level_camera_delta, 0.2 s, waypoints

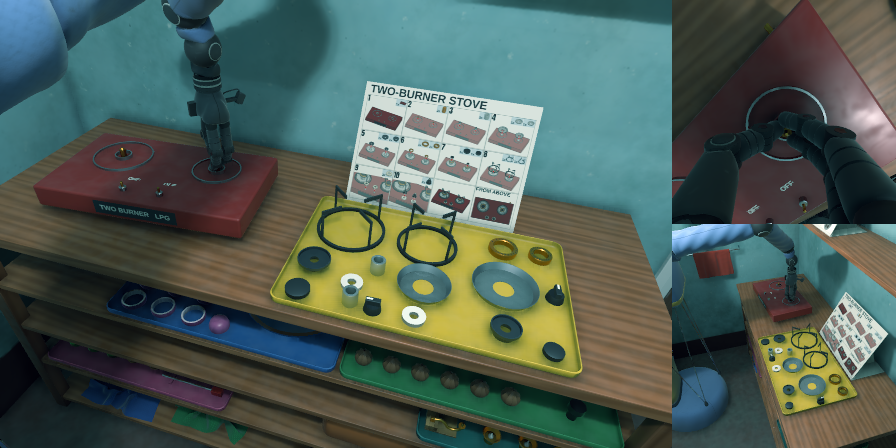R -264 571 975, 0 100 0, 53 0 -85, 0, tips 0 -12 176, 15 2 175, -15 15 178. Base. Camera 677, 3 61 79, 100 -5 0

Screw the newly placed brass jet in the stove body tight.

R502499492499597499501t500513494i500498499m500489495 B500500500
